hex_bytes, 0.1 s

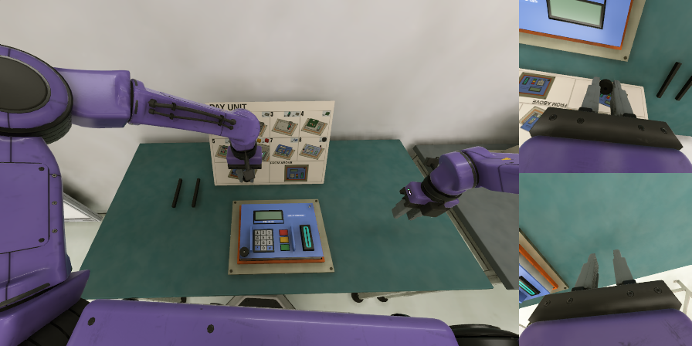R 415 518 237, 0 100 0, 99 0 -15, 30. L -41 514 360, 0 100 0, -100 0 0, 23. Base. Camera 635, 0 81 59, 100 0 0

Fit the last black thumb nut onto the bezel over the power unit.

800800800800800800AF387D70E7FE7F480071DFF3800800800
